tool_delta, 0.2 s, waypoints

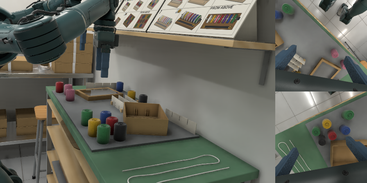R -103 125 807, -1 100 2, -27 -2 96, 110. L -271 79 1099, -1 100 -1, -83 0 55, 110. Base. Camera 369, 2 22 97, 100 -9 0

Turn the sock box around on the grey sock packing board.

R501500500500500500500 L500500500 B502490503
